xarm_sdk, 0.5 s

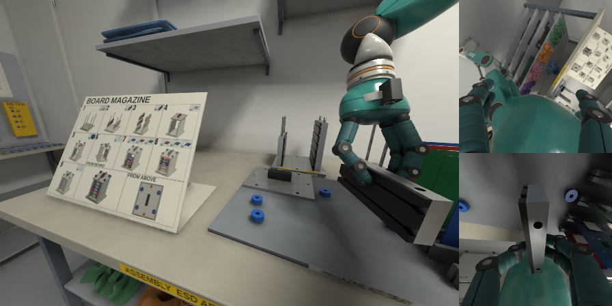R 161 -378 129, -24 34 -91, -81 -58 0, 17, tips 0 -17 145, 12 18 146, -12 17 146. L 94 363 85, 40 -71 -58, 61 -27 75, 126, tips 0 75 145, 12 -74 147, -12 -74 147. Base. Head -46 16. Camera 172 -67 228, 67 -69 -28, -72 -70 0
right.set_servo_cartesian([160.7, -377.9, 129.2, 179.9, 24.7, -54.4])
right.set_gripper_position(116)
right.move_thumb(0.0, -16.9, 144.5)
right.move_index(11.5, 17.5, 146.4)
right.move_middle(-11.5, 17.4, 146.2)
left.set_servo_cartesian([93.7, 362.7, 85.0, 127.8, 18.9, 43.3])
left.set_gripper_position(850)
left.move_thumb(0.0, 75.1, 145.4)
left.move_index(11.5, -74.0, 146.5)
left.move_middle(-11.5, -74.1, 146.5)
base.move(0.0, 0.0, 0.0)
head.move(-45.9, 16.1)

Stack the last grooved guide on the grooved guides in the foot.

right.set_servo_cartesian([204.7, -413.9, 150.9, 179.3, 24.8, -12.9])
right.set_gripper_position(15)
right.move_thumb(0.0, 14.7, 125.4)
right.move_index(11.5, -10.0, 132.9)
right.move_middle(-11.5, -9.5, 133.4)
left.set_servo_cartesian([94.3, 362.4, 85.0, 127.9, 18.9, 43.4])
base.move(0.0, -0.1, 0.0)
